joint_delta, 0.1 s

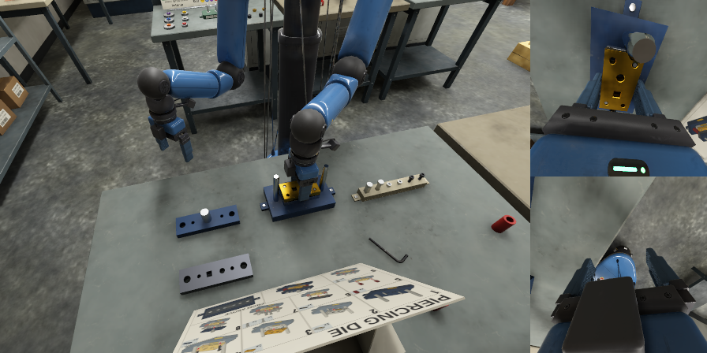R joints 30 8 111 0 -115 0, 428 -416 92, 6 -4 -100, -50 -87 0, 94. L joints -28 30 72 0 -103 -47, 551 -36 63, 0 0 -100, 96 27 0, 56. Torso joints 743. Base. Camera 989 -113 645, -64 -3 -77, -2 100 -3

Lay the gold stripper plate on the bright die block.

L499498496500507501490 B500500500
